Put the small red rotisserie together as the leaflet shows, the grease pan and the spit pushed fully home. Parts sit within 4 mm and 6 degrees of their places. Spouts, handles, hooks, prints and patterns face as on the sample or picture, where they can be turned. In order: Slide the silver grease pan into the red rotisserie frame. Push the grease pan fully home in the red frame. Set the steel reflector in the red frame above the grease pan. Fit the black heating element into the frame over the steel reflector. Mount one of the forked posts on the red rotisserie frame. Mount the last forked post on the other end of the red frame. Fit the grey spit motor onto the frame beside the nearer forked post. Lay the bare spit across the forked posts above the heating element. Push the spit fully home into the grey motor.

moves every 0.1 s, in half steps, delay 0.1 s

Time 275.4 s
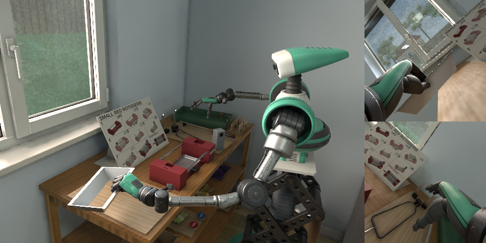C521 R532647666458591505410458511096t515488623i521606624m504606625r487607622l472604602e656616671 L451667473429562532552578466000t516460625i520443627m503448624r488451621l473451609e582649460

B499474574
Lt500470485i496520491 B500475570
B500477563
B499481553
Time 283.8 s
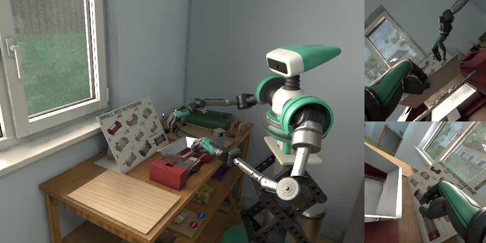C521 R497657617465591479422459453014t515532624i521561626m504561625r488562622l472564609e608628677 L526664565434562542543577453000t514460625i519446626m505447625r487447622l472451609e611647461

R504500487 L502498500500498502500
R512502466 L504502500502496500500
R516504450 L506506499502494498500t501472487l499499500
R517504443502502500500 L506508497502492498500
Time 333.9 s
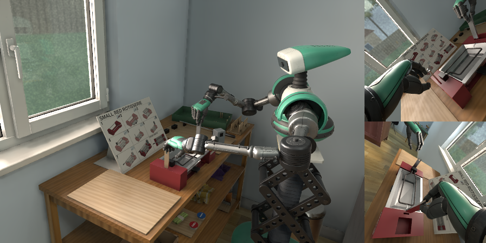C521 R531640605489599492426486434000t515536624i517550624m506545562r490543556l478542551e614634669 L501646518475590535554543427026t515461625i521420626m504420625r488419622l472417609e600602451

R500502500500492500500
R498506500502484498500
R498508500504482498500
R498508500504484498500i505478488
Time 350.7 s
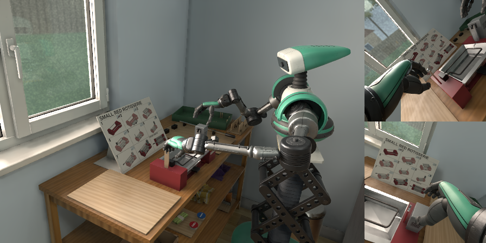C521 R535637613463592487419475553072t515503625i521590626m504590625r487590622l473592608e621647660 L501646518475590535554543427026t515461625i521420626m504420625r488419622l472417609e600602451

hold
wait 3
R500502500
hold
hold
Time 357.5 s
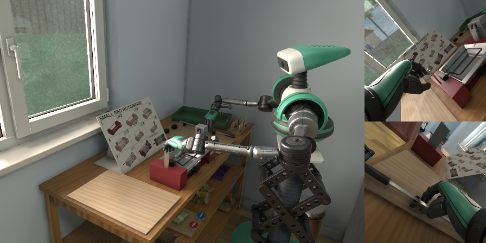C521 R559686694495600493448492415010t515535625i523560626m507560625r490541566l479539560e647633686 L501646518475590535554543427026t515461625i521420626m504420625r488419622l472417609e600602451

Rt500506500i500495500m500494500
Rt500501499i500494500m500494500
Rt500507498i500498499m499498499
Rt501513496i499497498m499497497r500500498l500501498
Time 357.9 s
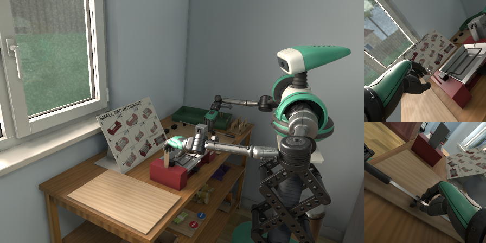C521 R559686694495600493448491415005t515535626i524555626m507555627r490541566l479539560e647633686 L501646518475590535554543427026t515461625i521420626m504420625r488419622l472417609e600602451

Rt502518494i499496497m499496496r500500497l501500497
Ri499494498m500494497r500500497l501500497
R498498500r500500497l501500497
R487498508t501514495r500500497
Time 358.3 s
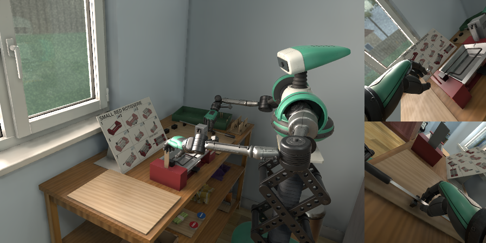C521 R559686694495600493448492415003t515538625i524557625m506556625r490540563l479539557e647633686 L501646518475590534554543427026t515461625i521420626m504420625r488419622l472417609e600602451

R475498513i498493497r500500497l500500498
R468498518r500500497l500500498
R470498516
R481498510r500501497l500501498
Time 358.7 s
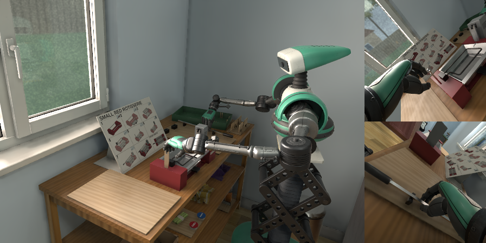C521 R554686697495600493447491415003t515538625i523556625m507556626r490540559l479539554e638632684 L501646518475590534554543427026t515461625i521420626m504420625r488419622l472417609e600602451

R492498503
hold
Ri499494498r499501499l500501499
hold
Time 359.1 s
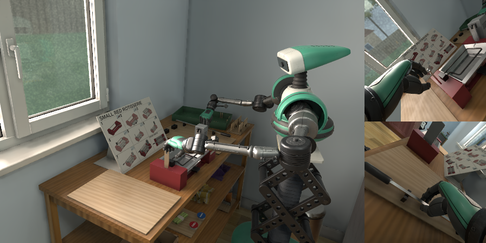C521 R553686698495600493448491415003t515538625i523556625m507556626r490541557l479540552e637632684 L501646518475590534554543427026t515461625i521420626m504420625r488419622l472417609e600602451

hold
Rt501507498i500497499m499497499
Rt500499500i500499500m500499500
R502498500i500501500m500501500r501500500
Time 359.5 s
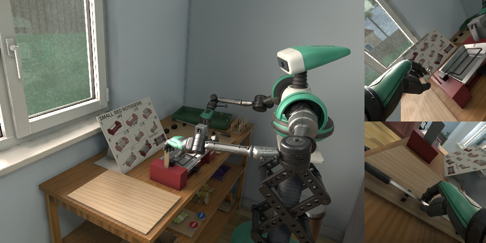C521 R553686698495600493448492415004t515537625i524557625m506556626r490542557l478541552e637632684 L501646518475590534554543427026t515461625i521420626m504420625r488419622l472417609e600602451

Rt500499500i499502500m500502500
Rt500499500i500503500m500503500
Rt500498500i500503500m500503500
R500500500t500492500i500508500m500507500r499499502l500500502
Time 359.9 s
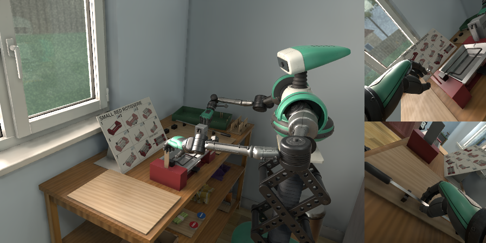C521 R553686698495600493448491415010t515535625i523560626m507560626r491542557l478541552e637632684 L501646518475590535554543427026t515461625i521420626m504420625r488419622l472417609e600602451

Ri500506500r499499506l500499503
Rt500495499m500504499
Rl501498503
Rr500500502l501498503
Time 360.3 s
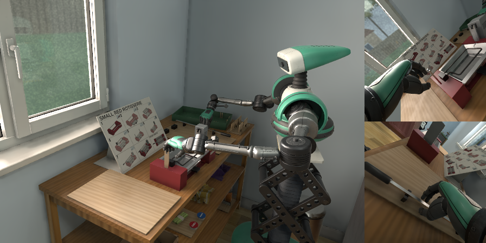C521 R553686698495600493447492415022t515528624i523566626m507565625r490541562l478540555e637632684 L501646518475590535554543427026t515461625i521420626m504420625r488419622l472417609e600602451

Rr500500502l501499503
R502500500r500500502
R504500498r500500502l500500502
R507500495
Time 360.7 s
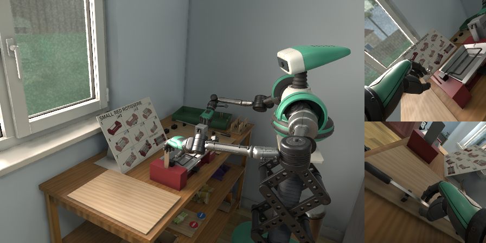C521 R553686697495600493448492415023t515528624i523566626m507565625r490541565l479538558e637632684 L501646518475590535554543427026t515461625i521420626m504420625r488419622l472417609e600602451

R517500490
R525500487l500501501
R528498484
R522500485
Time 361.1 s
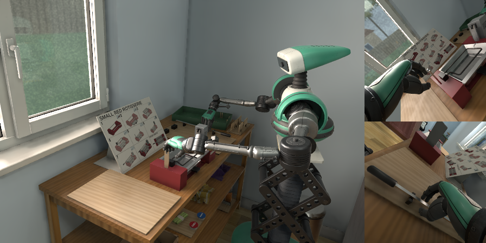C521 R557686695495600493448492415023t515528624i523566626m507565625r490541566l478539560e644633685 L501646518475590535554543427026t515461625i521420626m504420625r488419622l472417609e600602451

R511500493
hold
hold
hold
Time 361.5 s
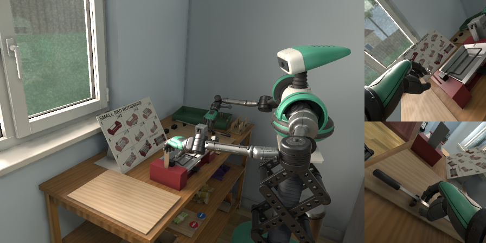C521 R559686694495600493448492415023t515528624i523566626m507565625r490541566l478539560e646633685 L501646518475590535554543427026t515461625i521420626m504420625r488419622l472417609e600602451

Rt500504500i500494500m500496500
hold
Rt500504500i500494499m500496500
Rt500504500i500494499m500495500
Ri500495500
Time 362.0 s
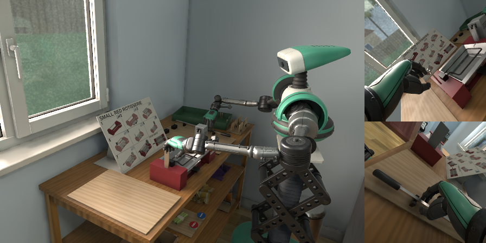C521 R559686694495600493448492415013t515532624i524559625m507561625r490541566l478539560e646633685 L501646518475590535554543427026t515461625i521420626m504420625r488419622l472417609e600602451

Rt500504500m500495500
Rt500504500i500502500m500495500
Rt500499500m500495500
Rt500501500i500499500m500499500
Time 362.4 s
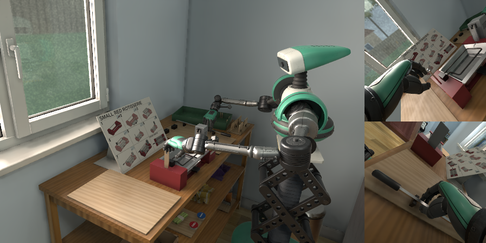C521 R559686694495600493448492415006t515535625i524557625m507556626r490541566l478539560e646633685 L501646518475590535554543427026t515461625i521420626m504420625r488419622l472417609e600602451

Rt501509497i499494499m499497498r500500499l500500499
Rt502517494i499491497m499495496r500500497l501500497
Rt502519493i498491497m499492496
R500488500r500500497l501501497
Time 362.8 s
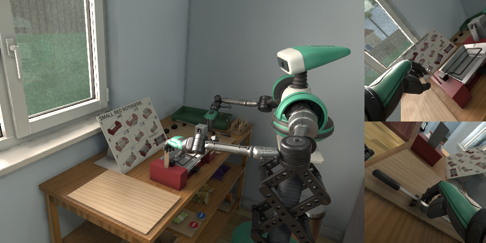C521 R559686694495600493448492415003t515537624i524555625m506555625r490540564l479539558e646633685 L501646518475590535554543427026t515461625i521420626m504420625r488419622l472417609e600602451

R500468500r500500497
R500438500m500492496l500500498e508476517
R500412500r500500497l500500498
R500396500
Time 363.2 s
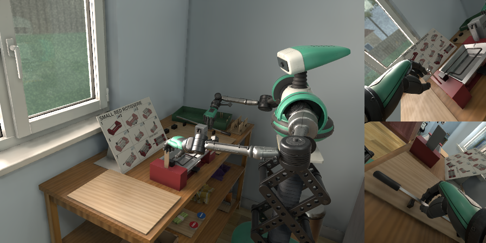C521 R559678694495600493448492415003t515537624i523555625m507555625r490540561l479540555e647629688 L501646518475590534554543427026t515461625i521420626m504420625r488419622l472417609e600602451

R500392500i499491496r500501497l500501498
R500418500
R500458500
Ri498492497r500501498l500501498
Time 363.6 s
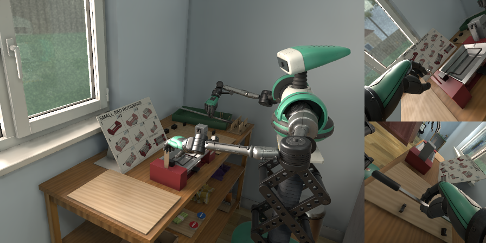C521 R559659694495600494448492415003t515537624i524555625m507555625r490541558l478541553e648624691 L501646518475590535554543427026t515461625i521420626m504420625r488419622l472417609e600602451

hold
hold
B501504500
B504515499
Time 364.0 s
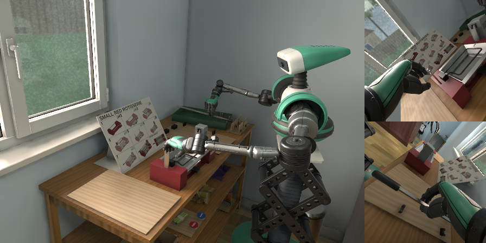C521 R559659694495600493448492415003t515537624i524555625m507555625r490542556l478542551e647624690 L501646518475590534554543427026t515461625i521420626m504420625r488419622l472417609e599602450

B507530499
B511543499
B513552499
B514555498
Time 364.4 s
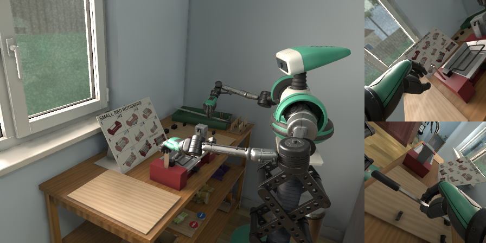C521 R555659685495600493447491415003t515537624i524555625m507555625r490542556l478542551e643624681 L496645509475591534554542427026t515461625i521420626m504420625r488419622l472417609e594602441

B512551498
B510541498
B507527499
hold
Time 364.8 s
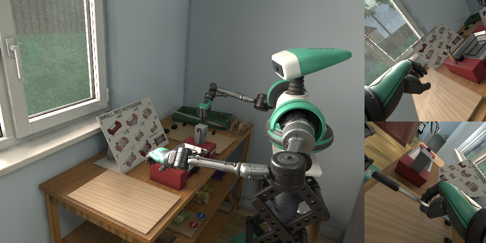C521 R544658664495600494447492416003t515537624i524555625m507555625r490542556l478542551e633624661 L484646488476590535554543427026t515461625i521420626m504420625r488419622l472417609e583602422

hold
hold
hold
hold
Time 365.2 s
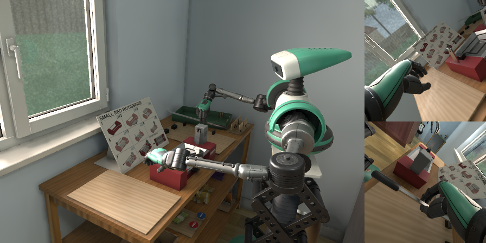C521 R543659663495600493447491416003t515537624i524555625m507555625r490542556l478542551e632624659 L484645488475590535553543427026t515461625i521420626m504420625r488419622l472417609e582602420

hold
hold
hold
hold
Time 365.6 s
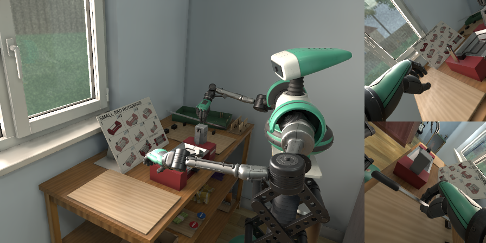C521 R543659662495600493447492416003t515537624i524555625m507555625r490542556l478542551e632624659 L483646487475590535553543427026t515461625i521420626m504420625r488419622l472417609e582602419

hold
hold
R521468473502512500500
R542440446504526498500
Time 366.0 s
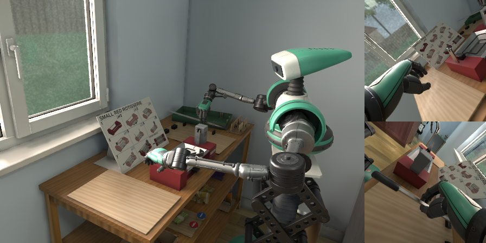C521 R543659663495600493447492416003t515537624i524555625m507555625r490542556l478542551e632624659 L483646487475590535553543427026t515461625i521420626m504420625r488419622l472417609e582602419

R541432422503532496500
R525440408503532496500
R506450401503534496500
R491458396501534496500
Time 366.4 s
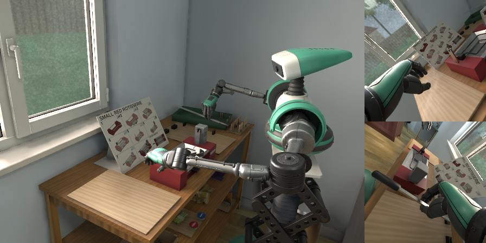C521 R550647648496600497430495428003t515537624i524555625m507555625r490542556l478542551e648615662 L484645487475590535553543427026t515461625i521420626m504420625r488419622l472417609e582602419

R481464396501534496500
R477470396501534496500
R471474397500534498500
R465478396500534498500
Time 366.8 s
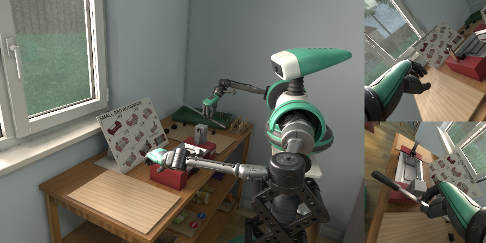C521 R547639626499600500415500448003t515537624i523555625m507555625r490542556l478542551e645610664 L483646487475590535553543427026t515461625i521420626m504420625r488419622l472417609e582602419

R461480396500534498500
R459482396500534500500
R455484399500534500500
R455486399500536502500
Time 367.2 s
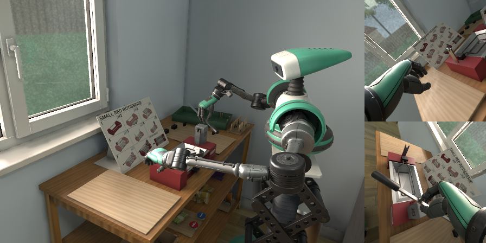C521 R539636605500600500405501470003t515537624i523555625m507555625r490542556l478542551e624623658 L483646487475591535553543427026t515461625i521420626m504420625r488419622l472417609e582602419

R453490399500536502500
R451492401500534502500
R448494404502534504500
R446496404502534504500
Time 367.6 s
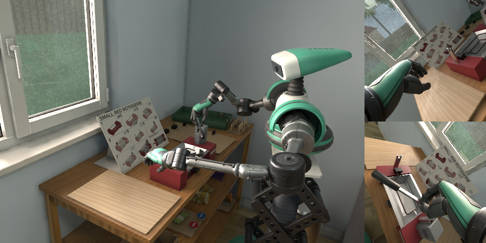C521 R527634581500600500400500498003t515537624i523555625m507555625r490542556l478542551e594628638 L483646487475591535553543427026t515461625i521420626m504420625r488419622l472417609e582602419

R444498404500534504500
R442500406501534506500
R441504411503534506500e436468407
R437508413503532506500e441442417
